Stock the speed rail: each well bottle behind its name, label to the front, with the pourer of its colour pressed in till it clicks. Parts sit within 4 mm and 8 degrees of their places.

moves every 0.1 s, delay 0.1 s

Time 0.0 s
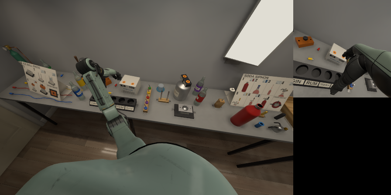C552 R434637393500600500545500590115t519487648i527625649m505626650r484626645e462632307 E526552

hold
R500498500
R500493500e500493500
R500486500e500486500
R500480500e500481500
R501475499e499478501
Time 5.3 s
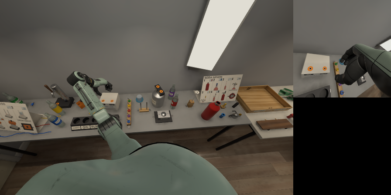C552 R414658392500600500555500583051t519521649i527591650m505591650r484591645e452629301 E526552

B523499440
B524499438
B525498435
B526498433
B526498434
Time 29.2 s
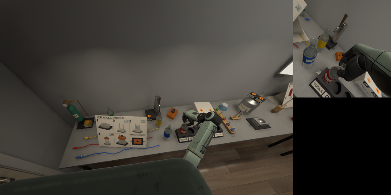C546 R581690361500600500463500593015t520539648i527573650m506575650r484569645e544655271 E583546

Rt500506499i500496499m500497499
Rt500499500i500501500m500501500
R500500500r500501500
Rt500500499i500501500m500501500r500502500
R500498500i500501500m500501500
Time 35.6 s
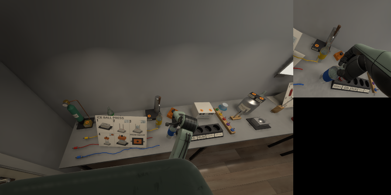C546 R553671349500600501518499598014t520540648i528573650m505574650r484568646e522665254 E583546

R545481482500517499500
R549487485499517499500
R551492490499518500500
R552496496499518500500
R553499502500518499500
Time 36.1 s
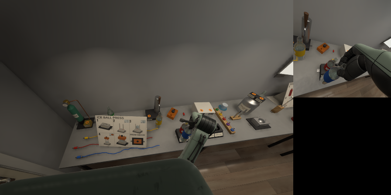C546 R579664341499600500549500587014t520540648i528573650m505574650r484568646e530663259 E583546

R552500509500518499500
R551501514500518499500
R549500520500518498500
R547499524500518498500
R546499527500517499500
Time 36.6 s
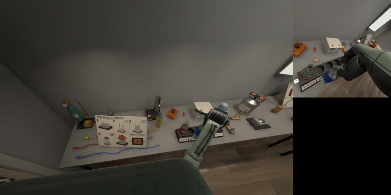C546 R607665348499600500576501565014t520540648i528573650m505574650r484568646e541657268 E583546

R545499528500516499500
R545499527500515498500
R544500526500515498500
R540501523501515498500
R535502521501514498500
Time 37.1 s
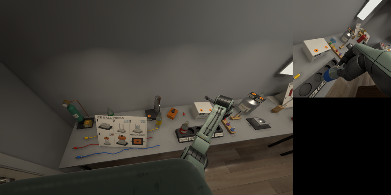C546 R632666362498600499592502540014t520540648i528573650m505574650r484568646e554643284 E583546

R531504518501513498500
R526506515501514498500
R518508510500512499500
R510510506500508499500
R504510503501505499500
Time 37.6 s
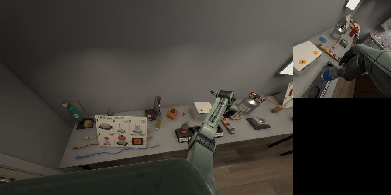C546 R646670370499600499599501516014t520540648i528573650m505574650r484568646e563628295 E583546

R500508500
R499504499m501489494
R499501499500500499500
R500499500
hold
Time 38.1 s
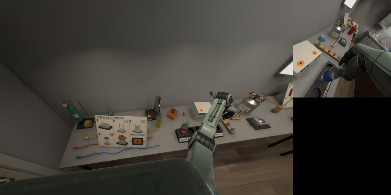C546 R647674371500600500599500513014t520540648i528572650m505574650r484568646e563627296 E583546

hold
hold
hold
hold
R499501502
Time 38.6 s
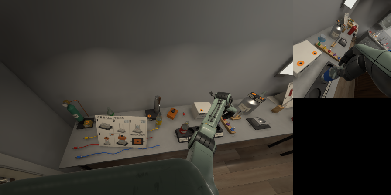C546 R647674371500600500599500513014t520540648i528572650m504574649r484568646e563627296 E583546

R498505503
R497507504
R498507504
R499510502
R499513500
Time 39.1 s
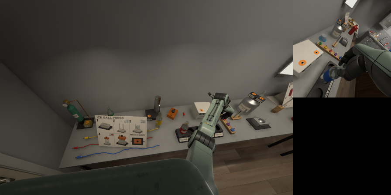C546 R646678373500600500599500513014t520540648i528572650m504574649r484568646e563626297 E583546

R499509499
R499509498
hold
hold
R499499499
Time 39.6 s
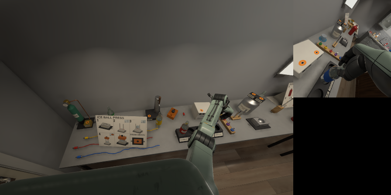C546 R647679374501600501599499513014t520540648i528572650m504574649r484568646e564626298 E583546

R499491498
R500491499
R500493499
hold
hold
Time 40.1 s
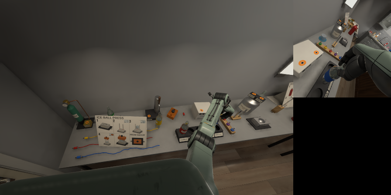C546 R646677373500600500599500513014t520540648i528572650m504574649r484568646e563626297 E583546

hold
hold
hold
hold
hold
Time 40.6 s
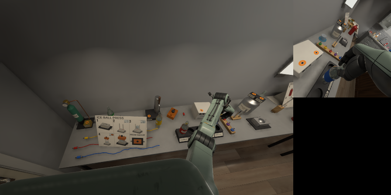C546 R646677373500600500599500513014t520540648i528572650m504574649r484568646e563626297 E583546

hold
R500499499
R500500498t502524492i498484494m502489496
R500500497
R500501498
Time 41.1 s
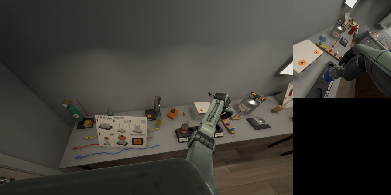C546 R646677372500600500599500513014t520540648i528572650m505574649r484568646e563626297 E583546

R500507499
R500512499
R500509499
R499509499499500501500
hold
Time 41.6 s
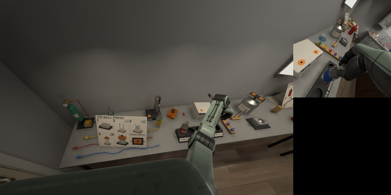C546 R647679373501600501599499513015t520539649i527572650m506574650r484568646e564627297 E583546

hold
R499499500
R498491499
R499490500
hold
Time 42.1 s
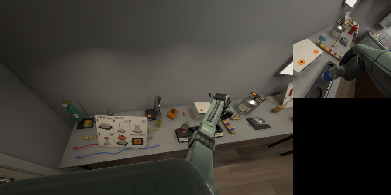C546 R646678372500600500599500513015t520539649i527572650m506574650r484568646e563626296 E583546

hold
hold
hold
hold
hold
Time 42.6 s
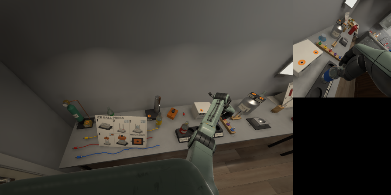C546 R646677372500600500599500513015t520539649i527572650m506574650r484568646e563626297 E583546

hold
hold
hold
R500499498
R500500497
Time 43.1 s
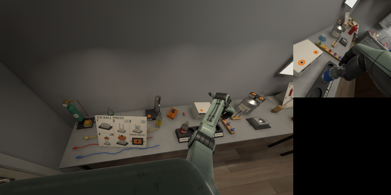C546 R646677372500600500599500513015t520539649i527572650m506574650r484568646e563626297 E583546

R500501497
R500501497
R500507498
R500512499
R500508500
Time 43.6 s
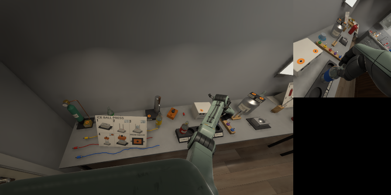C546 R646680371500600500599500513015t520539649i527572650m506574650r484568646e563627296 E583546

hold
hold
hold
R500494499
R500485498
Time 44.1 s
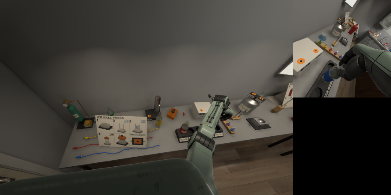C546 R646681371500600500599500513015t520539649i527572650m506574650r484568646e563627296 E583546

R500485499t503525491i500486495
hold
R499497500
hold
hold
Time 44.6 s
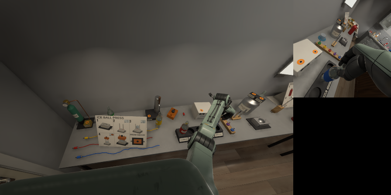C546 R646677371500600500599500513015t520539649i528572650m506574650r484568646e563627296 E583546

hold
hold
hold
hold
R499499499
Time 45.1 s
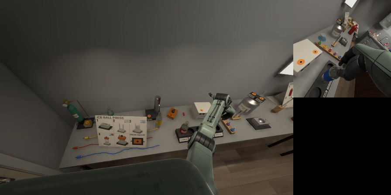C546 R646677371500600500599500513015t520539649i528572650m506574650r484568646e563627296 E583546

R499500499
R499500499
R499501499
R499507499
R499512499
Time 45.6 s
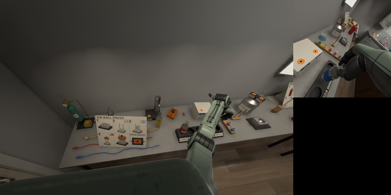C546 R646679371500600500599500513015t520539649i528572650m506574650r484568646e563628295 E583546

R499508499
hold
R500498500
hold
hold
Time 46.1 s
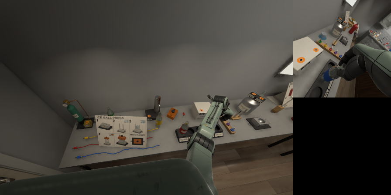C546 R646682371500600500599500513015t520539649i528572650m506574650r484568646e562628295 E583546

R499508500
R499518500
R499518499
R500510499
R500503499
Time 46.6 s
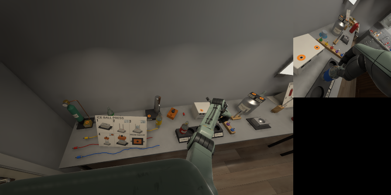C546 R646689371500600500599500513015t520539649i528572650m506574650r484568646e562628295 E583546

hold
hold
R500500500t501513497i499493498m500494498
R500501500t501500500i500499500m500499500
Rt500499500i500501500m500501500r500501500
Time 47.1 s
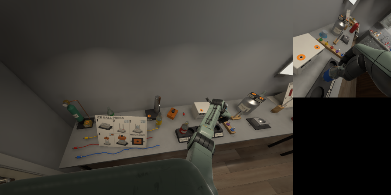C546 R646690371500600500599500513015t520539649i528572650m506574650r484568646e562628295 E583546

R499500499
Rt500500499i500501500m500501500r500502500
R500498500i500501500m500501500r500502500
R500490499t500496500i500505500m500505500r500506500
R499480499500499500500t499491500i499510499m500509499r500509500
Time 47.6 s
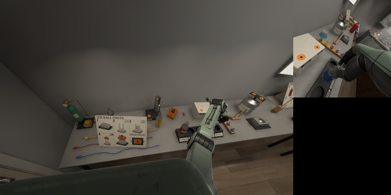C546 R646689371500600500599500513020t520536649i528575650m506577650r484570646e562628295 E583546

R497472499500496500500t499487500i499514499m500511500r500515500
R493468500500492500500t499488500i499512500m500511500r500511500
R481471501500488500500r500511500
R470477501500486500500t500497500m500503500r500508500
R460484501499486501500
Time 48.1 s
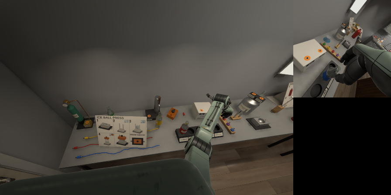C546 R642675371501600500597499525049t519522649i527590650m506590650r484585646e560633293 E583546

R452489501499486501500
R448493501500486501500
R447496502500487501500
R448498502499489501500
R448499501499489501500
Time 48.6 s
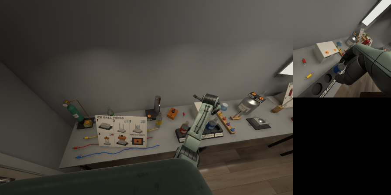C546 R613668372501600500586499551050t519522649i527590650m506591650r484591646e547645286 E583546

R447499501499489501500
R447499501500489501500
R447499502500489501500
R447499501499489501500
R447499501499488501500
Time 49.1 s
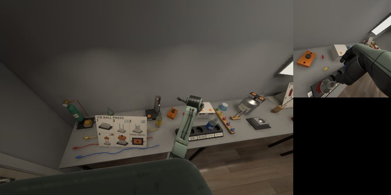C546 R584667372501600500574499568050t519522649i527590650m506591650r484591646e535653281 E583546

R448499502499488501500
R448498502500489501500
R447499502500489502500
R447499503499488501500
R448499503499488501500
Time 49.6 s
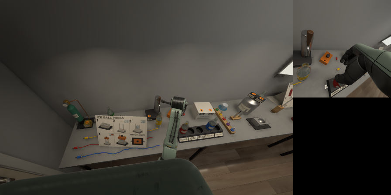C546 R555666373501600500557499582050t519522649i527590650m506591650r484591646e524657277 E583546

R453498503500489501500
R461499503500491501500
R476500502500494501500
R491500500
hold
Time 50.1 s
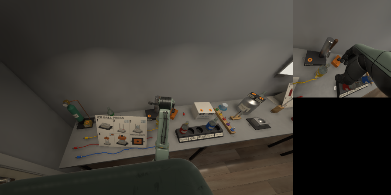C546 R535666374501600500543499590050t519522649i527590650m506591650r484591646e517658275 E583546

hold
hold
hold
hold
R500501500
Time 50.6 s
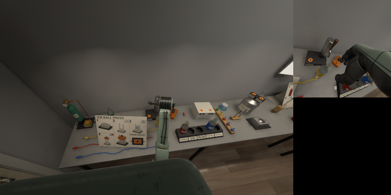C546 R535666374500600500543500590050t519522649i527590650m506591650r484591646e517658275 E583546

hold
hold
hold
R491499501500498500500
R480499502500496500500
R468499504500493500500
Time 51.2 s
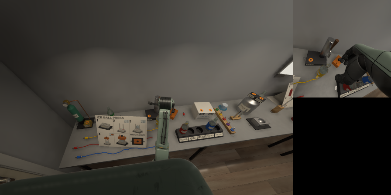C546 R533666375500600500542500591050t519522649i527590650m506591650r484591646e517658275 E583546

R459500505500491500500
R453500506500489500500
R450500506500488500500
R449500507500488500500
R450501509500488501500
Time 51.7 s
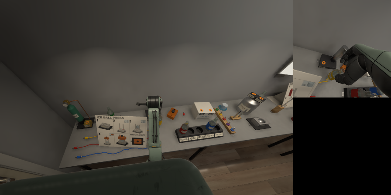C546 R514666377501600500527500596050t519522649i527590650m506591650r484591646e510658277 E583546

R450501510500489501500
R450502510500489501500
R450502510500488501500
R450502510500488501500
R450503510501489501500
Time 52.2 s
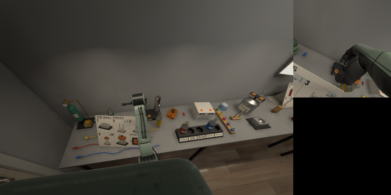C546 R482667383501600499503501600050t519522649i527590650m506591650r484591646e501655282 E583546

R450503511501490501500
R451504512500490500500
R451504512500489500500
R450504512501489501500
R451504512501489501500
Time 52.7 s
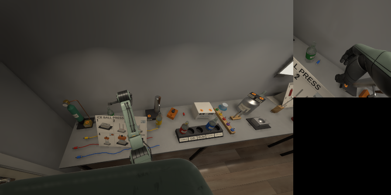C546 R454669389501600499482501598050t519522649i527590650m506591650r484591646e491649288 E583546

R451505512501489501500
R451506512501489501500
R451506512501487501500
R452507512501486501500
R460507510501486501500
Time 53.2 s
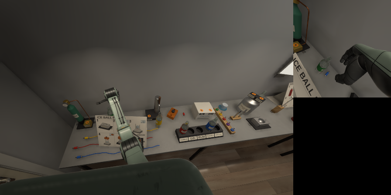C546 R427672396501600499460501592050t519522649i527590650m506591650r484591646e479638297 E583546

R470507508501486502500
R483505505501488502500
R494503503501492501500
R500501502501496501500
hold
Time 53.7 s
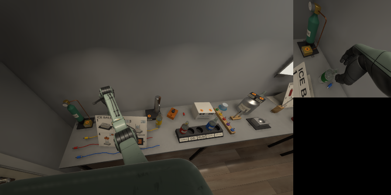C546 R412676400501600500440501580050t519522649i527590650m506591650r484591646e474629303 E583546

hold
hold
R500500500
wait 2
R500508500t500505500i500497500m500496500r500496500
R500516500t500506500i500495500m500495500r500495500
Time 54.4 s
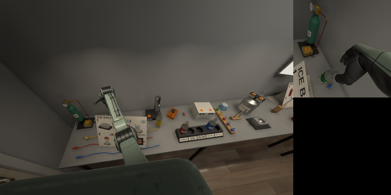C546 R412676400500600500439500579050t519522649i527590650m506591650r484591646e474629303 E583546

R501524499t500506500m500495500r500495500
R501527500t500505500i500495500m500495500r500495500
R501526500t500504500i500495500m500495500r500495500
R500519500t500504500i500495500m500495500r500495500
R500510499t500504500i500495500m500494500r500495500
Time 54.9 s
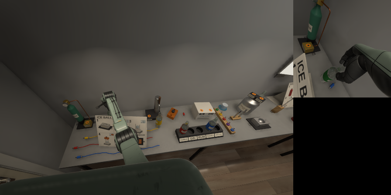C546 R412689400500600500439500579035t519529649i527583650m506583650r484584646e475630303 E583546

Rt500504500i500495500m500494500r500495500
Rt500504500i500495500m500494500r500495500
R500500500t500504500i500495500m500494500r500495500
Rt500504500i500495500m500494500r500495500
Rt500505500i500495500m500497500r500495500
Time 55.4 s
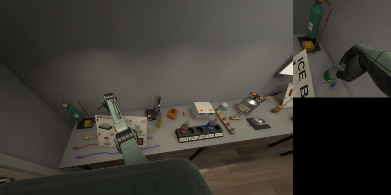C546 R412691400500600500439500579021t520535649i527576650m506575650r484576646e475630303 E583546

Rt500505499i500497499m500498499r500494500
Rt501515495i500493497m500496497
Rt502523491i500488495m500493496
Rt501518494i500490496m500494497
Ri500489497m500493498r500499500
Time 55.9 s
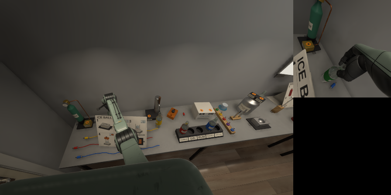C546 R412691400500600500439500579016t520538648i527574650m505573650r484569646e475630303 E583546

hold
Ri499489497
hold
hold
R500499499
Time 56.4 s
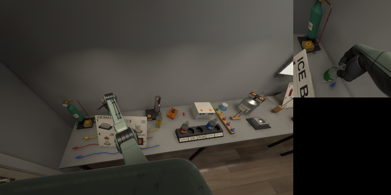C546 R412691400500600500439500579016t520538648i527574650m505573650r484568646e475630303 E583546

hold
hold
hold
R501495500
R501490500
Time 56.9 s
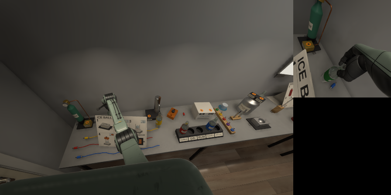C546 R412691400500600500439500579016t520538648i527574650m505573650r484568646e475630302 E583546

R501481500500501500500t501518495i499488496m501493497
R503473499500502500500t502520493i499487495m501492496
R508465498500505500500t502523493i499485495m501491496
R516461497500507500500t502524492
R526461496500508500500i500485495
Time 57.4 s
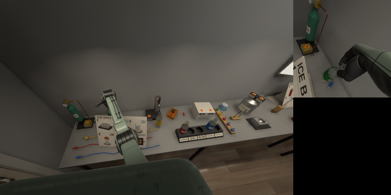C546 R414681399500600500443500582016t520538648i527573650m505573650r484568646e476632301 E583546

R535463495499510499500m501491496
R541467494499510499500
R544470494499509500500
R547473493499509500500
R548475493499510499500
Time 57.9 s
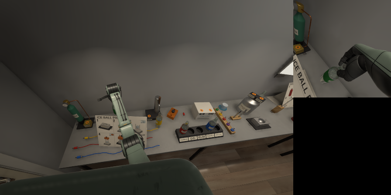C546 R433662396499600500458499591015t520539648i528573650m505573650r484568646e483638298 E583546

R548476492499510499500
R548476492499509499500
R549476492499509499500
R549477492499510499500
R548477492499510499500
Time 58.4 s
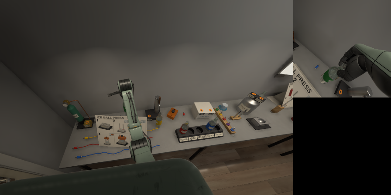C546 R457651392499600501473499596015t520539648i528573650m505573650r484568646e492643297 E583546

R548476492499510499500
R549477492499510499500
R550478493500510499500
R550479494500511500500
R551481494499511500500
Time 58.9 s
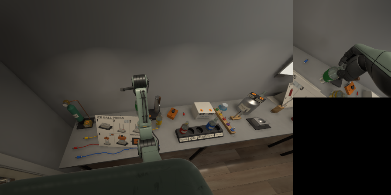C546 R486638388500600501494499600015t520539648i528573650m505573650r484568646e502643299 E583546

R552483495499510499500
R552485496499510499500
R552487498499511499500
R553489499500511499500
R553492499500510500500
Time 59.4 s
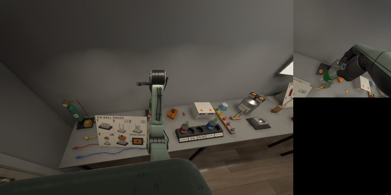C546 R515630385500600500515500599015t520539648i528573650m505573650r484568646e514640302 E583546

R553495500500510500500
R553497500500510499500
R552499500500510499500
R552501500500510499500
R552503499500510499500
